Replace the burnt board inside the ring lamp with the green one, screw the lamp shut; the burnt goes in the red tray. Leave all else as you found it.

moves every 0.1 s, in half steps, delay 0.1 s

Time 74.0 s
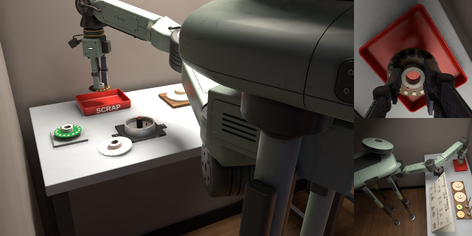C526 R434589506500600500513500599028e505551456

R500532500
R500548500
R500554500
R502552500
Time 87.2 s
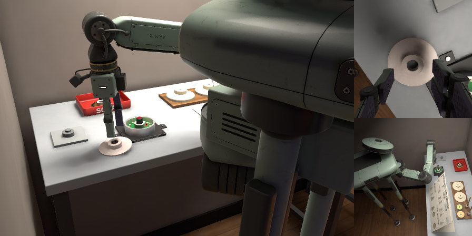C526 R457597436507600504498496600050e538552458

R502534500
R502524500
R502518500
R500510500
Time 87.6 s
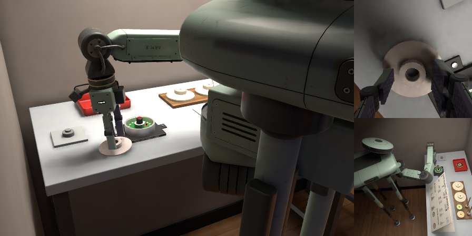C526 R458604436509599506498495600050e538554458

hold
hold
R500500500500500500460
R500500500500500500460
R500500500500500500460
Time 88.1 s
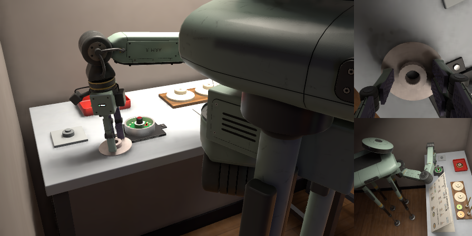C526 R458605436509599506498495600048e538554459

R500500500500500500460
R500500500500500500463
hold
hold
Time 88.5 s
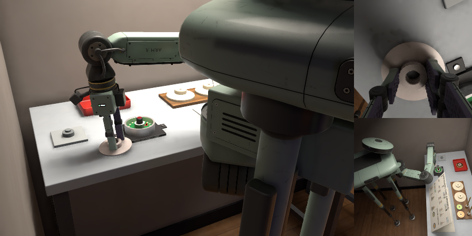C526 R458605436509599506498495600034e538554459

hold
hold
hold
R500478500500500502500
R500456500497500505500
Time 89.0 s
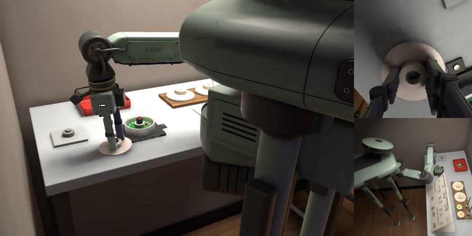C526 R458605436509599505498495600034e539553458

R502434500494498509500
R503424505491488510500
R507436512494460509500
R512454519495432505500e519506498
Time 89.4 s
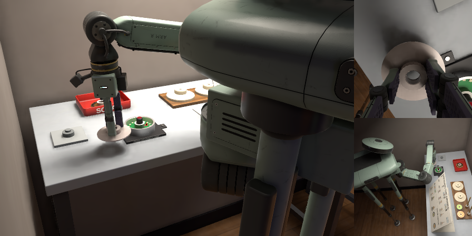C526 R458589437501600501485499599034e542553457

R514478526498420501500e522496493
R516488527500414500500e522496493
R516496527500414500500e525494492
R516498527500416500500e524498494
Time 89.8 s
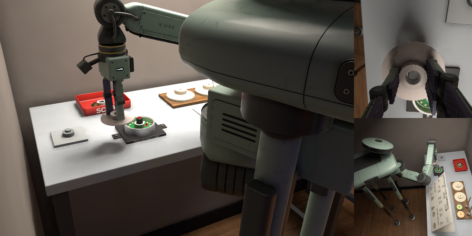C526 R461586442500600500437500578034e547552456

R518500527500414500500e522498493
R518500527502412500500e522498493
R516500527502412500500e518500494
R516500527502414500500e519494490
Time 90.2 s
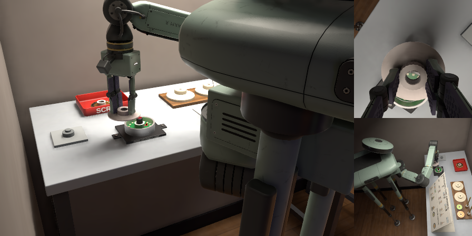C526 R465586448499600500403499525034e551552455

R516502527500416498500e515504496
R517500525500416498500e515502496
R517500525500414500500e516498494
R517502525502416500500e518498492
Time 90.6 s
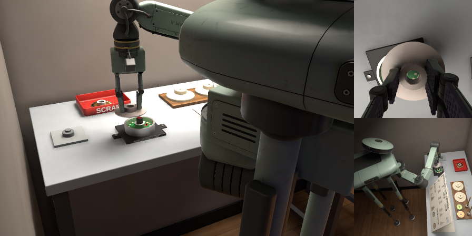C526 R468586453500600500407500463034e555552453

R516508527502416500500e515508497
R514516526500418500500e515508497
R510524517500440500500e513512499
R508528510502464500500
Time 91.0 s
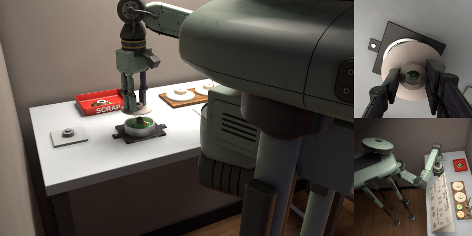C526 R472589459500600499447499415034e558554453

R503518505502484500500
hold
hold
hold
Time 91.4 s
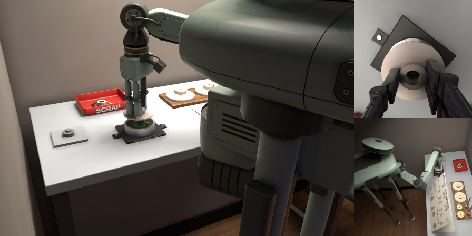C526 R472592459499600500453500411034e559556453

R502504500500500498500
R502510499
R502514499
R502516500
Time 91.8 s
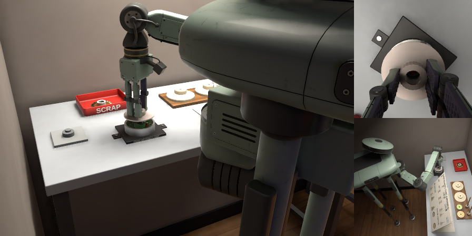C526 R472593459500600500453501411034e559556454

R500518500
R500518500
R500516500
R500512500498500500500
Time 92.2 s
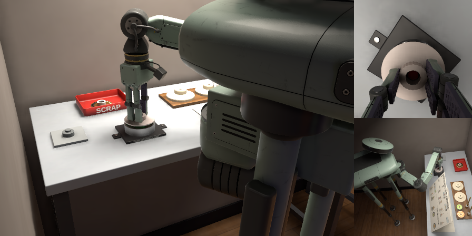C526 R472597459500600500453500411034e560558454

R500506500
hold
hold
R500502498500544500500
R500502498500588500500
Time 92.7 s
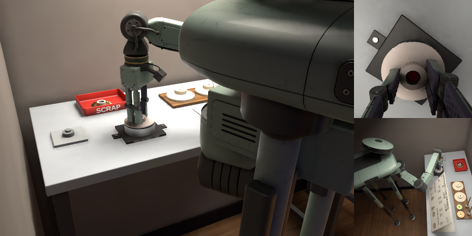C526 R472597459500600500450500413034e560558454

R502502499500606500500e509454480
R502502500500612500500
R502502500500610500500
R502502500500610500500e500482490
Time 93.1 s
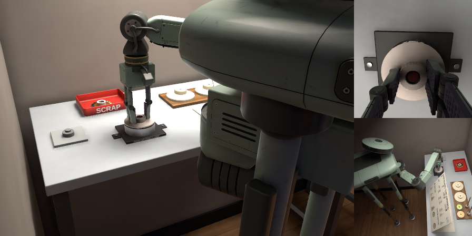C526 R472598459500600500404500472034e561548449

R502502500500612500500e500504502
R502502500500612500500e500504502
R502502500500612500500e500500500
R502502500500608500500e501494496
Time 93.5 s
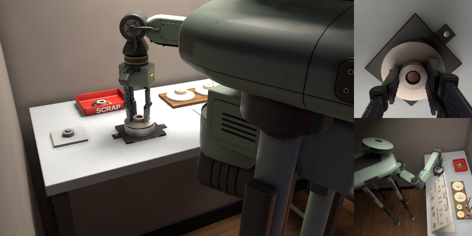C526 R472598459500600500414500550034e561548449

R502502500500612500500e501506502
R502502499500612500500e502498499
R502502499500612500500e502502500
R504502499500610500500e502502499
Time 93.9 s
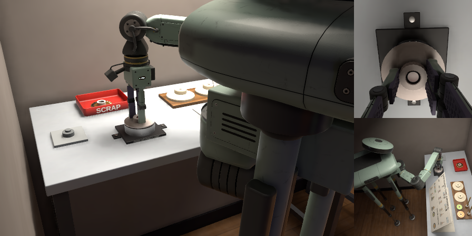C526 R472598459500600500477500597034e561548449

R504502499500608500500e502506500
R504502499500608500500e500498498
R502502499500612498500e500498500
R502502499499612498500e501504502
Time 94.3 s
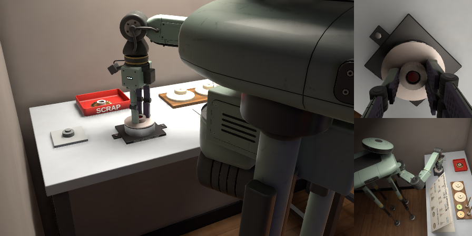C526 R472598460500600500553500585034e561548449

R502500499498612500500e500500500
R502500499500608498500e500498500
R502500499500612500500e500496498
R502500499500610500500e501506502
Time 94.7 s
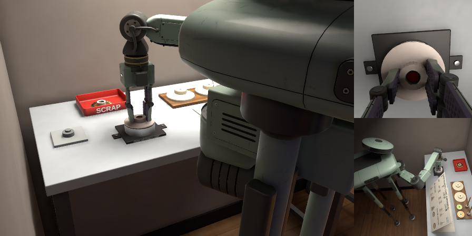C526 R472598460500600500598500519034e561548449

R502500499500608500500e500496498
R502500499498610500500e500502500
R502500499500612500500e501492494
R502500499500604500500e502504500
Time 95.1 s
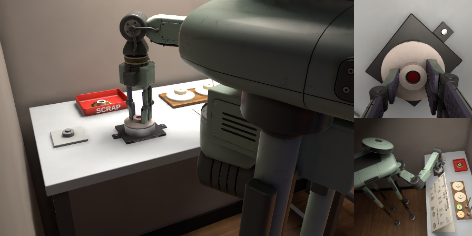C526 R472598460500600500582500443034e561547449

R502500499500568500500e499510506
hold
R502500499500504500500
hold
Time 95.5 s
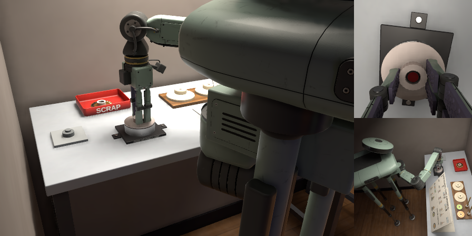C526 R472598460500600500554500416034e561549450

R502500499500500500512
R500500498500498500500
R500500498
R500500500500498500500
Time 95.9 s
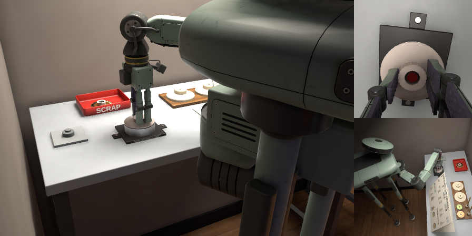C526 R472598459500600500554500416043e561549450

R500500500500492500500
R500500500500456500500
R500500500500416500500
R500500500500394500500
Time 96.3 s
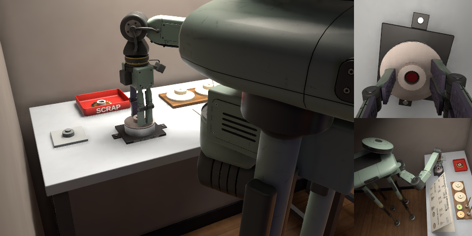C526 R472598459500600500571500430046e561552451

R498500500500392500500e493528513
R500500500500392500500e494514507
R500500500500390500500e498502501
R500500500500392500500e498498500
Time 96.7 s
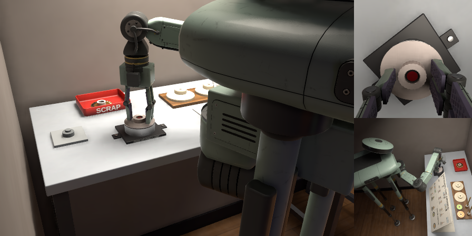C526 R472598459500600500600500503046e560556453

R500500500500392500500e500496498
R500500500500392500500e498502501
R500500500500392500500e498496500
R500500500500390500500e500500500
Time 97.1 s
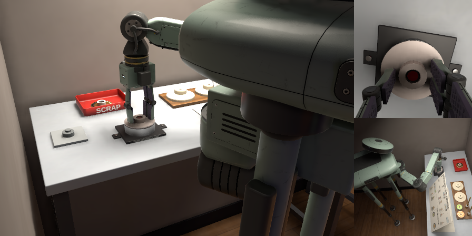C526 R472598459500600500569500573046e560556453

R500498500500390500500e500496498
R500500500500392500500e498502501
R500500500500392500500e500498500
R500500500500394500500e500500500
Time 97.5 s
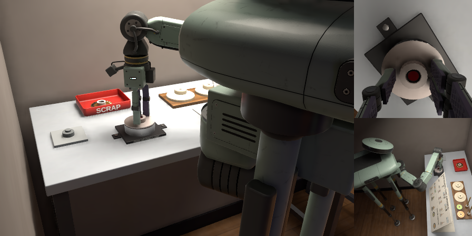C526 R472598459500600500494500600046e560556453

R500500500500394500500e500496498
R500500500500390500500e498502501
R500500500500390500500e500500500
R500500500500392500500e500502500
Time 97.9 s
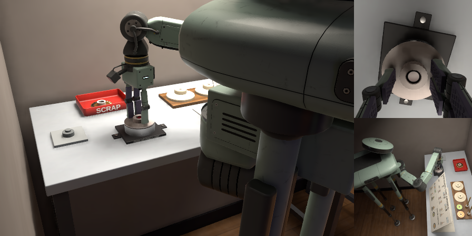C526 R472598459500600500419500558046e560556453

R500500500500392500500e499494498
R500500500500392500500e498502501
R500500500500392500500e498498500
R500500500500392500500e496500501
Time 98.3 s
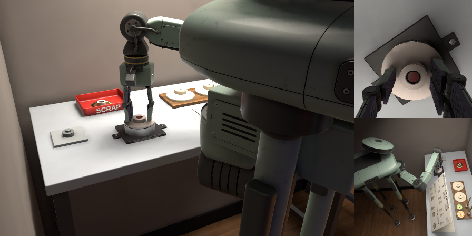C526 R472598459500600500400500491046e560556453

R500498500500398500500
R500500500500422500500e497506503
R498500500500448500460e501484494
R500500498500474500460
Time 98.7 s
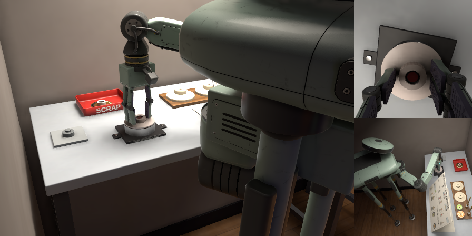C526 R472598459500600500428500430046e560556453

R500500500500490500460
R500500500500498500460
R498500500500506500464
R498500500500542500500
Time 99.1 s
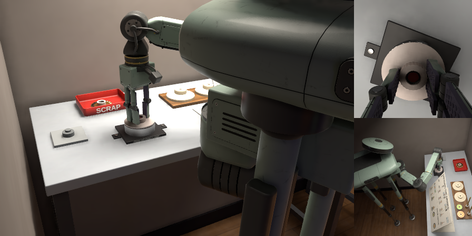C526 R472598459501600500431500428034e560556453

R498500500500582500500e504460483
R498500500500604500500
R498500500500606500500e503472486
R498500500500606500500e504488493
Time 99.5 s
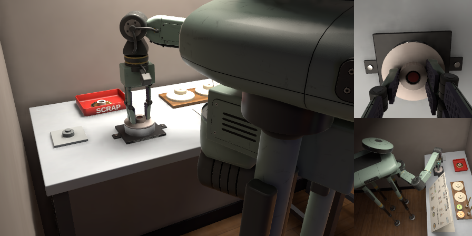C526 R472598459501600500403501478034e561548450

R500500500500604500500e500498498
R500500500500606500500e500498498
R500500500500606500500e499508504
R500500500500604500500e500498500
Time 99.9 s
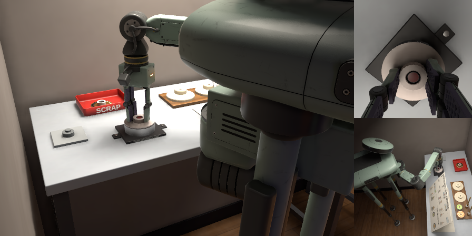C526 R472598459500600500415501552034e561548449

R500500500500606500500e500502502
R500500500500606498500e500494498
R502500500500606498500e500502500
R502500499500606500500e500502500
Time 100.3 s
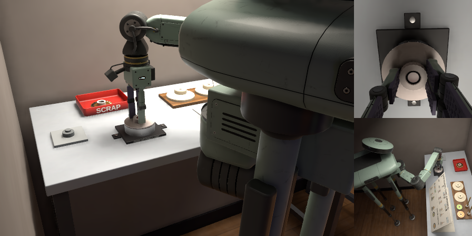C526 R472598459500600500475500597034e561548449

R502500499500606500500e501506502
R502500499500604498500e498496500
R502500499500604498500e500500500
R502500499500604498500e500496498
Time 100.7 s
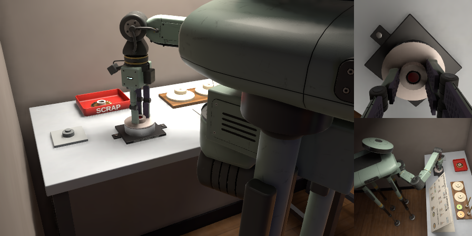C526 R472598460500600500551500586034e561548449

R502500499500604500500e500500500
R503500497500606500500e501494496
R503500497500606500500e500500500
R501500496498606500500e499508504
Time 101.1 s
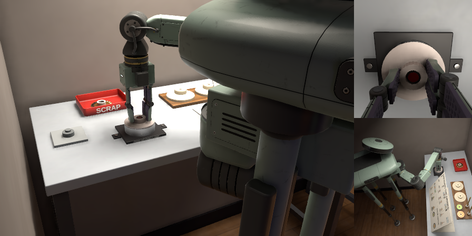C526 R472598460500600501599500516034e561547449

R501500496498602500500e498502501
R501500496498606500500e500500500
R501500496498600500500e500500500
R501500496498562500500
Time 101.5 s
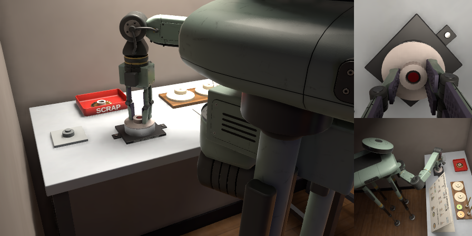C526 R472598460500600500587500451034e561548449

R501500496500522500500
hold
hold
R501500496498498500512
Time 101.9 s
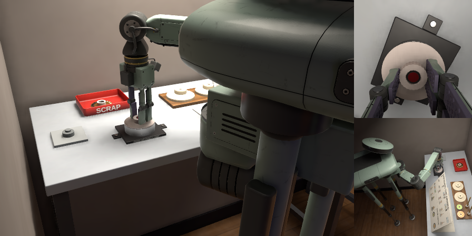C526 R472598460501600501577500436034e561547449

R501500496498496500500
hold
R500500500500490500500
R500500500500454500500
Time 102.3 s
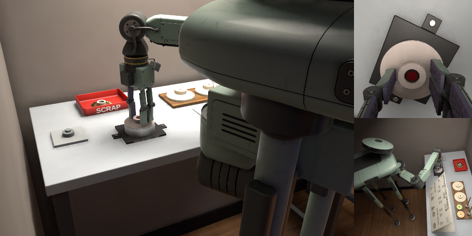C526 R472598459501600500578499438046e561548449

R500500500500414500500
R500500500500392500500e492552525
R500500500500390500500e493546521
R500500500500388500500e496516507
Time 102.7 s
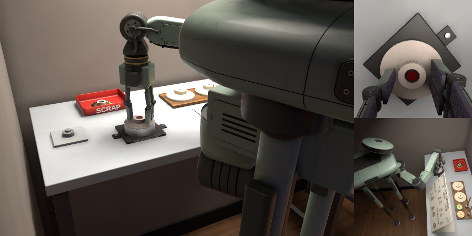C526 R472598459500600500600500505046e560556453

R500500500500388500500e498502501
R500500500500390500500e500496498
R500502500500390500500e498502501
R500500500500392500500e500496498
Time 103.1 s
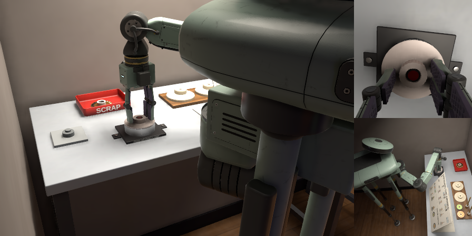C526 R472598459500600500573500569046e560557453

R500500500500388500500e498502501
R500500500500390500500e498498500
R500500500498390500500e498502501
R500500500500388500500e499494498
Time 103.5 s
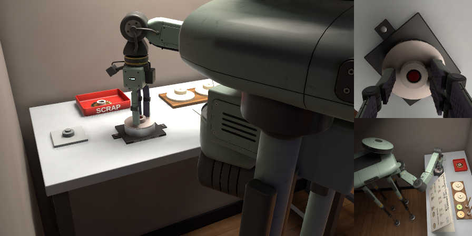C526 R472598459500600500500500600046e560557453

R500500500500388500500e500500500
R500500500500388500500e500498500
R500500500500388500500e498504501
R500500500500390500500e498498500
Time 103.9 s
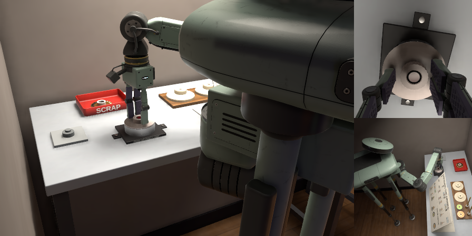C526 R472598459500600500427500568046e560557453

R500500500500390500500e500500500
R500500500500390500500e498496500
R500500500500388500500e500504502
R500500500500390500500e498498500
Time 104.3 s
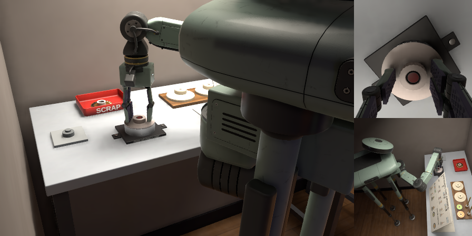C526 R472598459500600500400500493046e560557453

R500500500500396500500e498504501
R500500500500420500500e501492496
R500500500500448500460e501486494
R500500500500474500460
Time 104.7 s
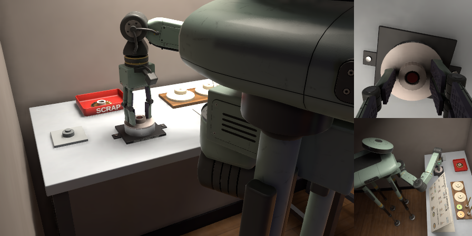C526 R472598459500600500426500433046e560555453

R500500500500490500460
R500500500500496500460
R498500500500506500500
R498500500500544500500
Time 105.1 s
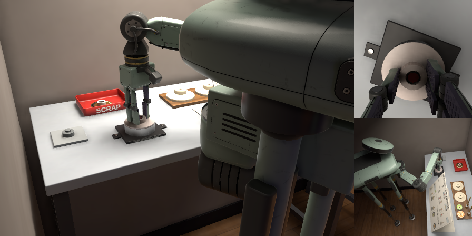C526 R472598459501600500431500428034e560555453

R498500500500584500500
R498500500500602500500e505452479
R498500500500604500500e506470485
R498500500500606500500e502486492
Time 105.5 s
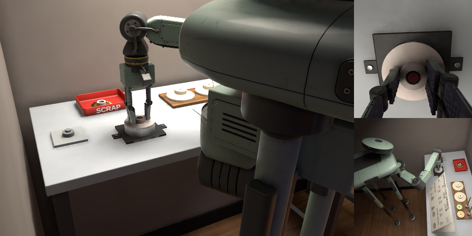C526 R472598459501600500403501477034e561548450

R500500500500608500500e500498498
R500500500500604500500e502498499
R500500500500606500500e499508504
R500500500500606500500e500500500
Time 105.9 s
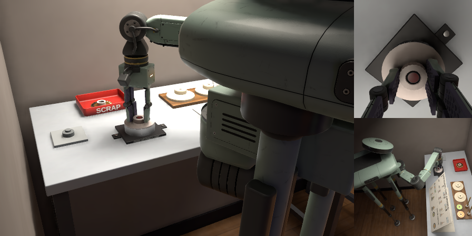C526 R472598459500600500415501552034e561548449

R500500500500606500500e500502502
R502500500500606500500e501494496
R502500500500604498500e500502500
R502500499500604498500e500502500
